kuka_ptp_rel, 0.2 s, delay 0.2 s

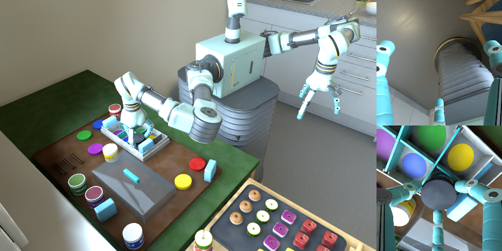R joints 95 34 70 128 33 120 -40, 60 -547 845, -7 1 -100, 97 25 -7, 61, tips 0 -39 146, 32 18 146, -35 17 146. L joints 115 11 -89 88 -105 118 -51, 452 -12 946, 0 0 -100, 0 -100 0, 142, tips 0 82 147, 71 -41 147, -71 -41 147. Torso joints 162. Base. Camera 805 -888 1547, -60 48 -63, 64 77 -2

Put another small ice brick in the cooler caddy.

R: PTP_REL {A1 0.56, A2 -0.02, A3 -0.72, A4 -0.22, A5 -0.66, A6 0.11, A7 -0.01}
R: GRIP(62.9)
